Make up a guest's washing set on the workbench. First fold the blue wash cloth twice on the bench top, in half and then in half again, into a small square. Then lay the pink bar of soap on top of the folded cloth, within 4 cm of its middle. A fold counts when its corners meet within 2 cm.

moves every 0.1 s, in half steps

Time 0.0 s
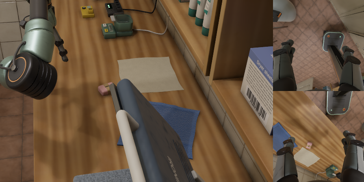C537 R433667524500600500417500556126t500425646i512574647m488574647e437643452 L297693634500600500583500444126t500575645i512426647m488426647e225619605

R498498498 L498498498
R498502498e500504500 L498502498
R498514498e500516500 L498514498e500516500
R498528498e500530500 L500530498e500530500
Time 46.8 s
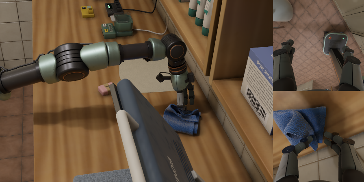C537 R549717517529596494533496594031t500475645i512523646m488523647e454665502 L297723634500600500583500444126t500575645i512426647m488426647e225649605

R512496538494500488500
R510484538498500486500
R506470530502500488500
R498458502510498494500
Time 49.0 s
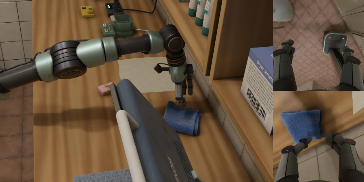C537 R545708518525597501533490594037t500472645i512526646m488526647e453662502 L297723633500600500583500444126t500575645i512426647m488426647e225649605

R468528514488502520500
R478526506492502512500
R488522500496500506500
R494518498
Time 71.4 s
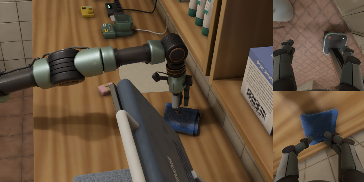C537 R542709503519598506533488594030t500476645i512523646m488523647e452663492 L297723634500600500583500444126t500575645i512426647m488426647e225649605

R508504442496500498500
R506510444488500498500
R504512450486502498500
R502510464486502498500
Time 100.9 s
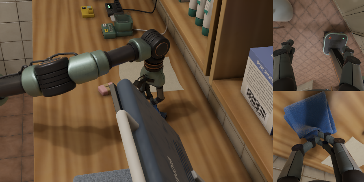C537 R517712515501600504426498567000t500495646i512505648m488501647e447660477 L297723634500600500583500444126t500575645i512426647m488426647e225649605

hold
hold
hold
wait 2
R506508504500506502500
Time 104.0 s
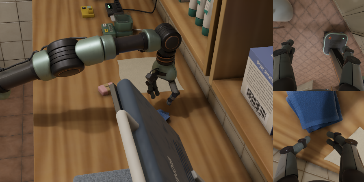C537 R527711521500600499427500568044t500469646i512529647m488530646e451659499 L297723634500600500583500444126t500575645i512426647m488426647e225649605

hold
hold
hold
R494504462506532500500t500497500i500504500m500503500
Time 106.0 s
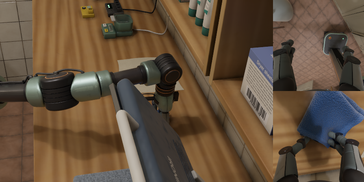C537 R525722500499599511483489598049t500466646i512533646m488533646e449670473 L297723634500600500583500444126t500575645i512426647m488426647e225649605

R498496500
R498490500
R496490500m500501500
R492494502500500500500m500501501
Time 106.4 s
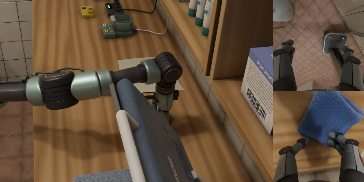C537 R525721500499599510483490598049t500466646i512533647m488533646e449669474 L297723634500600500583500444126t500575645i512426647m488426647e225649605

R494502502
R496508500
R498508500
hold
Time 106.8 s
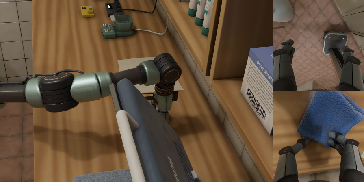C537 R525722500499599511483489598050t500466646i512533646m488533647e449670472 L297723634500600500583500444126t500575645i512426647m488426647e225649605

Rm500501500
hold
Rt500495500i500504501m500505500
R496502502t500490499i500509500m500510499
R496502506t500489499i500511500m500511499
R496500508498500500500t500494500i500510500m500510500
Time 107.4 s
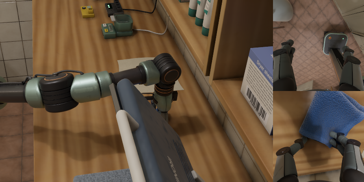C537 R524722501499599511483489598064t500458645i512539647m488539646e449670472 L297723634500600500583500444126t500575645i512426647m488426647e225649605

R498500508t500500501i500507500
R498500506498500500500
R498500504t500503500i500498500m500498500
Rt500506499i500493500m500493500
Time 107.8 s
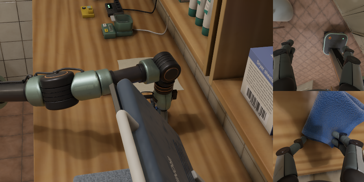C537 R524722502499600510483490598069t500458646i512544646m488544646e449669473 L297723634500600500583500444126t500575645i512426647m488426647e225649605

R498498502t500510499i500490500m500490500
R498490500t500509499m500491500
R500482498i500493500m500493500
R502470500494500498500i500494500m500494500
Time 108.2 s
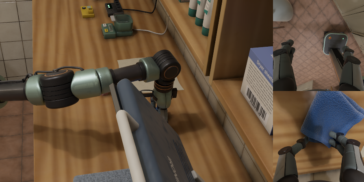C537 R524720503499600510483490598050t500468645i512535646m488535646e449668474 L297723634500600500583500444126t500575645i512426647m488426647e225649605

R504460506490500498500
R514456520488494498500
R524462536490488498500t500490501i500509500m500508500
R526472540492486498500
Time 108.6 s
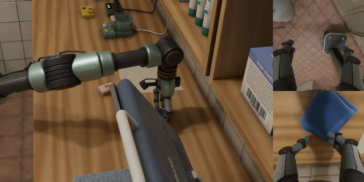C537 R528713506500600502479498598049t500467645i512532647m488533646e451661488 L297723634500600500583500444126t500575645i512426647m488426647e225649605

R520484532494488498500
R510492516498492498500
R502496504
hold
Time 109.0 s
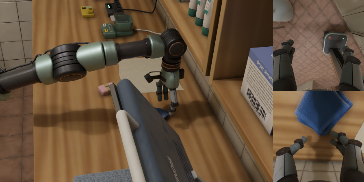C537 R531711511500600500473501596064t500459645i512540647m488540646e453662497 L297723634500600500583500444126t500575645i512426647m488426647e225649605

hold
R482498504498476498500
R468500510496452494500
R460498512494440492500
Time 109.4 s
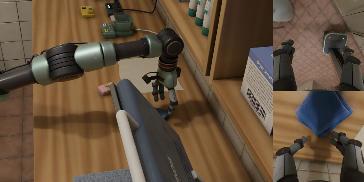C537 R528711512502600498457502590065t500459645i512540646m488540646e450659491 L298723634500600500583500444126t500575645i512426647m488426647e225649605

R458500512492434492500
R458504514492434494500
R464508514492442496500
R470508510494454498500
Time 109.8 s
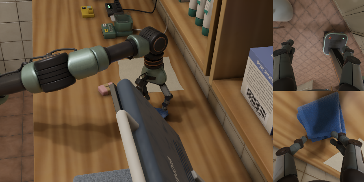C537 R520712515509599495421510561065t500459645i512540646m488540646e446658478 L297723634500600500583500444126t500575645i512426647m488426647e225649605

R482508504496474500500
R488510502498486500500
R494514500
R498518498
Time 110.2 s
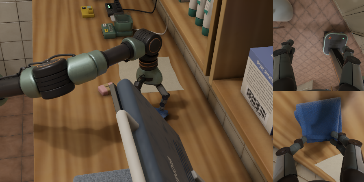C537 R518714516510599494414512550065t500459645i512540646m488540646e446661474 L297723634500600500583500444126t500575645i512426647m488426647e225649605

R498520498
R498518498
R498510500
R496504502500498500500
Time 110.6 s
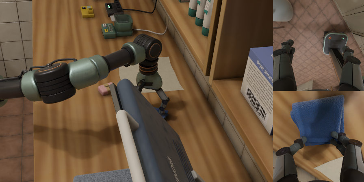C537 R518719516510599494414511550065t500459645i512541646m488540646e447663473 L297723634500600500583500444126t500575645i512426647m488426647e225649605

R494500504500494500500
R494498508500490500500
R492498510500486500500
R492498510500486500500
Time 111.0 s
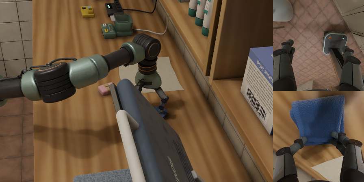C537 R517719517510599495411511544065t500459645i512540646m488540646e446663473 L297723634500600500583500444126t500575645i512426647m488426647e225649605

R492498508500488498500
R492498508500488498500
R492498508500488500500m500501500
R492498506500490500500m500501501
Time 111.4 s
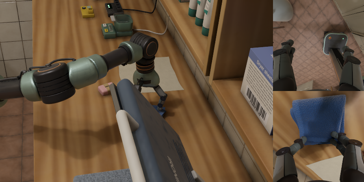C537 R515719519511599496407512535065t500459646i512540646m488540646e446663473 L297723634500600500583500444126t500575645i512426647m488426647e225649605

R494498504500494500500
hold
Rm500501500
hold
R498496498t500495500i500505501m500507500
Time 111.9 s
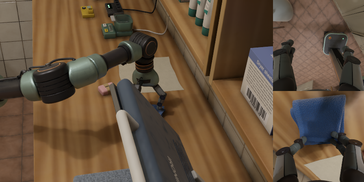C537 R515719520511599496406512533065t500458646i512541647m488540647e446662473 L297723634500600500583500444126t500575645i512426647m488426647e225649605

R498488498t500487500i500516500m500517499
R498480500t500483500i500525499m500526498
R498476500t500485500i500519499m500525497
R498480500i500507499m500508499
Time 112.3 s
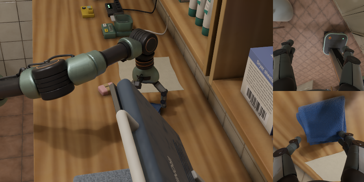C537 R515716520511599496406512533103t500443646i512562647m488563646e446660474 L297723634500600500583500444126t500575645i512426647m488426647e225649605

R498486498i500499500m500498501
R498492496502502500500i500497500m500494501
R498494494502506502500m500496501
R498498492504510504500
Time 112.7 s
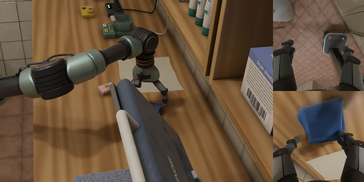C537 R515714519510599497407510536105t500439646i512560646m488561646e445660474 L297723634500600500583500444126t500575645i512426647m488426647e225649605

R498498490504514506500
R498496486506520506500m500499500
R500496484506522508500
R500498482506526508500
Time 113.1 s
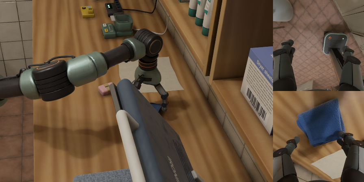C537 R515714517504600500413504549104t500439646i512560646m488560647e446661474 L297723634500600500583500444126t500575645i512426647m488426647e225649605

R498498482506528510500
R498496480508530512500
R500496478508534514500
R500498478506532512500
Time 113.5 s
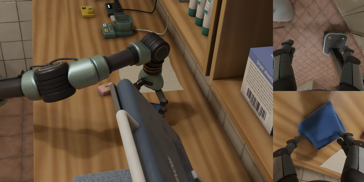C537 R515714513496600505427493568104t500439646i512560646m488560647e447662474 L297723634500600500583500444126t500575645i512426647m488426647e225649605

R498498486502520506500
hold
R498498500500500500500
R498498500
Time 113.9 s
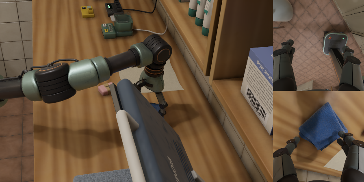C537 R515714512494600506431491572104t500439646i512560646m488560647e447663474 L297723634500600500583500444126t500575645i512426647m488426647e225649605

hold
R496500500500498500500
R492512508500488500500
R490524512502480500500
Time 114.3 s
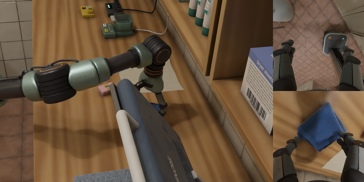C537 R515715512494600506429491570104t500439646i512560646m488560647e447663474 L297723634500600500583500444126t500575645i512426647m488426647e225649605

R494528508502484500500
R496524502
R498518500
R498514500
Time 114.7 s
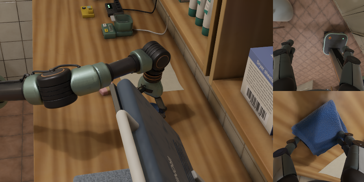C537 R514721514493600506424491564104t500439646i512560646m488560647e448666472 L297723634500600500583500444126t500575645i512426647m488426647e225649605

hold
hold
hold
R498488498
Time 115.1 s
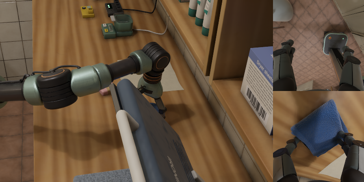C537 R514721514493600507424490564104t500439646i512560646m488560646e448667472 L297723634500600500583500444126t500575645i512426647m488426647e225649605

R498476498
R498466500
R496466500
R492476498
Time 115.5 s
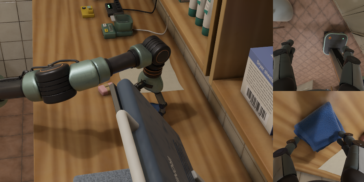C537 R514716514493600506424491564104t500439646i512560646m488560646e447664474 L297723634500600500583500444126t500575645i512426647m488426647e225649605

R488492498
R490510498
R496522498
R498524498
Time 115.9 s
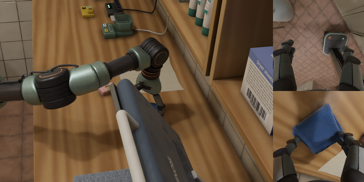C537 R513718513493600506424491564104t500439646i512560646m488560646e447666471 L297723634500600500583500444126t500575645i512426647m488426647e225649605

R498520500
R498516500
R498512498
R498506498
